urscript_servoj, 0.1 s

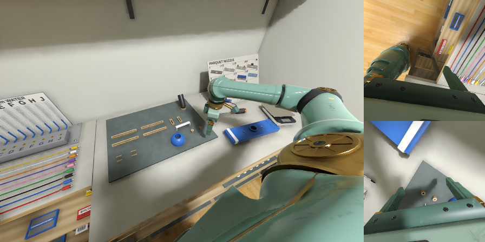R joints 49 78 -47 111 111 -104 27, 413 -425 75, 0 0 -100, -58 82 0, 106. L joints 102 76 -91 121 127 -110 -18, 408 355 161, 1 0 -100, 99 -15 1, 100. Torso joints 282. Base. Head -37 44. Camera 154 -49 521, 57 -43 -70, -60 -80 0
servoj([0.8477, 1.3680, -0.8216, 1.9449, 1.9449, -1.8175, 0.4765]) # right
rq_move(9) # right
servoj([1.7797, 1.3320, -1.5863, 2.1178, 2.2091, -1.9246, -0.3141]) # left
rq_move(22) # left
set_torso([0.282])
set_base([0.000, 0.000, 0.0000])
set_head([-0.6422, 0.7711])

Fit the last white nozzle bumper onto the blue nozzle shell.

servoj([0.9588, 1.2021, -0.8662, 1.8550, 1.9492, -1.9540, 0.8565]) # right
servoj([1.7793, 1.3326, -1.5861, 2.1173, 2.2089, -1.9236, -0.3156]) # left
set_base([0.000, 0.000, 0.0003])
